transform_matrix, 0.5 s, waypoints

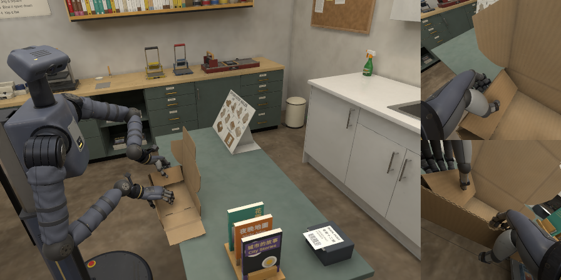R 398 -49 807, 27 13 -95, 96 0 27, 74, tips 15 2 124, 21 91 126, 4 91 124, -12 84 121, -28 88 109. L 448 90 865, 35 -29 -89, -52 -85 7, 35, tips 19 -28 123, 20 -79 125, 4 -76 125, -13 -83 122, -27 -85 109. Base. Camera 390 -1094 1664, 22 86 -47, 96 -27 -6
right matrix: -0.036 0.962 0.270 0.398 0.992 0.001 0.130 -0.049 0.125 0.272 -0.954 0.807; gripper: 0.074; thumb: 0.015 0.002 0.124; index: 0.021 0.091 0.126; middle: 0.004 0.091 0.124; ring: -0.012 0.084 0.121; little: -0.028 0.088 0.109
left matrix: 0.780 -0.515 0.355 0.448 -0.434 -0.854 -0.286 0.090 0.451 0.069 -0.890 0.865; gripper: 0.035; thumb: 0.019 -0.028 0.123; index: 0.020 -0.079 0.125; middle: 0.004 -0.076 0.125; ring: -0.013 -0.083 0.122; little: -0.027 -0.085 0.109
base: 0.000 0.000 0.000

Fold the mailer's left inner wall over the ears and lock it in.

right matrix: -0.037 0.961 0.276 0.398 0.991 -0.001 0.135 -0.051 0.130 0.278 -0.952 0.792; middle: 0.004 0.090 0.125; ring: -0.013 0.086 0.122
left matrix: 0.806 -0.513 0.296 0.438 -0.478 -0.858 -0.186 0.092 0.349 0.008 -0.937 0.852; gripper: 0.041; thumb: 0.015 -0.024 0.125; index: 0.021 -0.085 0.126; middle: 0.004 -0.079 0.125; ring: -0.013 -0.082 0.122; little: -0.027 -0.083 0.109
base: 0.000 0.000 -0.001
